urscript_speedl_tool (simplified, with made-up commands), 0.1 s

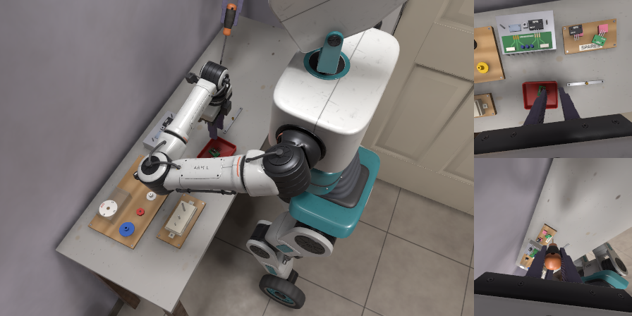R -32 877 1090, -22 84 -50, 98 19 -10, 33. L -72 1028 746, -3 100 3, 43 -2 90, 32. Base. Camera 1887, -1 85 53, 100 1 0

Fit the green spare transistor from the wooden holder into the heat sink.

right: speedl(in_tool([0.000, 0.000, 0.000, 0.00, 0.00, 0.00]), a=5)
right: rq_move(254)
left: speedl(in_tool([0.075, 0.184, 0.008, -0.10, 0.14, -1.25]), a=5)
left: rq_move(192)
set_base([0.000, 0.000, 0.00])
